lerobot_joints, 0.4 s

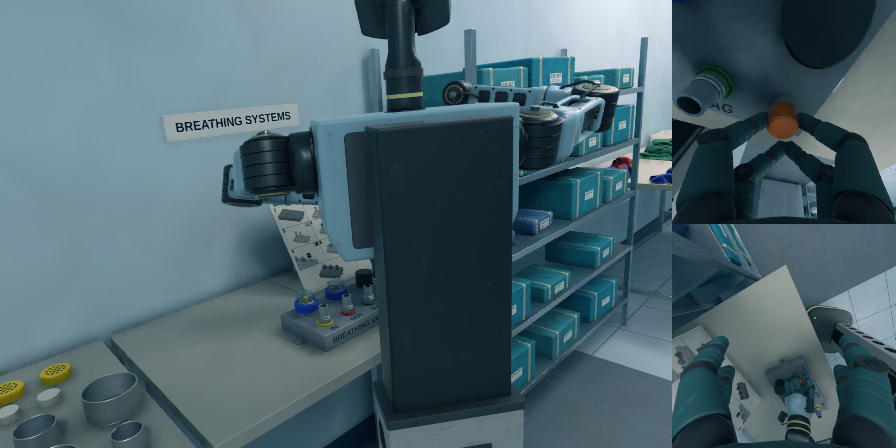R joints 102 60 -89 112 -80 99 45, 432 -244 295, 0 0 -100, -99 -13 0, 112, tips 19 -66 131, 19 66 131, -19 66 131, -19 -66 131. L joints 76 21 -101 104 -97 66 49, 345 -34 75, -14 -22 -97, 84 -55 0, 22, tips 19 18 129, 19 -20 130, -19 -2 130, -19 6 130. Torso joints 779. Base. Camera -741 212 525, 96 -10 -25, -12 -99 -9
{"right_j1.pos": 102.5, "right_j2.pos": 60.4, "right_j3.pos": -88.6, "right_j4.pos": 111.5, "right_j5.pos": -79.7, "right_j6.pos": 99.1, "right_j7.pos": 44.6, "right_grip.pos": 100, "right_thumb_x.pos": 18.6, "right_thumb_y.pos": -65.9, "right_thumb_z.pos": 131.1, "right_index_x.pos": 18.6, "right_index_y.pos": 65.7, "right_index_z.pos": 131.2, "right_middle_x.pos": -18.6, "right_middle_y.pos": 65.7, "right_middle_z.pos": 131.2, "right_ring_x.pos": -18.6, "right_ring_y.pos": -65.7, "right_ring_z.pos": 131.2, "left_j1.pos": 76.1, "left_j2.pos": 21.2, "left_j3.pos": -100.8, "left_j4.pos": 103.7, "left_j5.pos": -96.6, "left_j6.pos": 66.2, "left_j7.pos": 49.0, "left_grip.pos": 19, "left_thumb_x.pos": 18.6, "left_thumb_y.pos": 17.6, "left_thumb_z.pos": 128.7, "left_index_x.pos": 18.6, "left_index_y.pos": -20.3, "left_index_z.pos": 129.9, "left_middle_x.pos": -18.6, "left_middle_y.pos": -2.4, "left_middle_z.pos": 130.4, "left_ring_x.pos": -18.6, "left_ring_y.pos": 6.2, "left_ring_z.pos": 130.1, "t1.pos": 778.8, "forward.pos": 0.0, "left.pos": 0.0, "turn_left.pos": 0.0}

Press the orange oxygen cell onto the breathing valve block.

{"right_j1.pos": 102.7, "right_j2.pos": 60.5, "right_j3.pos": -88.5, "right_j4.pos": 111.9, "right_j5.pos": -79.5, "right_j6.pos": 99.3, "right_j7.pos": 45.0, "right_grip.pos": 100, "right_thumb_x.pos": 18.6, "right_thumb_y.pos": -65.8, "right_thumb_z.pos": 131.2, "right_index_x.pos": 18.6, "right_index_y.pos": 65.7, "right_index_z.pos": 131.2, "right_middle_x.pos": -18.6, "right_middle_y.pos": 65.7, "right_middle_z.pos": 131.2, "right_ring_x.pos": -18.6, "right_ring_y.pos": -65.7, "right_ring_z.pos": 131.2, "left_j1.pos": 76.3, "left_j2.pos": 22.5, "left_j3.pos": -100.2, "left_j4.pos": 105.1, "left_j5.pos": -95.9, "left_j6.pos": 66.2, "left_j7.pos": 49.0, "left_grip.pos": 6, "left_thumb_x.pos": 18.8, "left_thumb_y.pos": -20.0, "left_thumb_z.pos": 104.0, "left_index_x.pos": 18.6, "left_index_y.pos": 32.1, "left_index_z.pos": 82.9, "left_middle_x.pos": -18.6, "left_middle_y.pos": 43.5, "left_middle_z.pos": 74.0, "left_ring_x.pos": -18.6, "left_ring_y.pos": -40.1, "left_ring_z.pos": 76.6, "t1.pos": 778.2, "forward.pos": -0.1, "left.pos": -0.2, "turn_left.pos": 0.0}
